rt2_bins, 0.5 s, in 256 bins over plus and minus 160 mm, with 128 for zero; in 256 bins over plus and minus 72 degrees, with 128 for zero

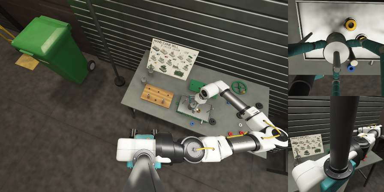R 356 -405 129, -1 -1 -100, -75 -66 1, 46, tips 0 -28 198, 25 15 199, -27 16 199. Base. Camera 34 -13 1145, 36 2 -93, 3 -100 -1

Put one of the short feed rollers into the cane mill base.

0 127 128 125 128 128 128 186 128 95 140 171 154 152 83 155 153 128 128 128
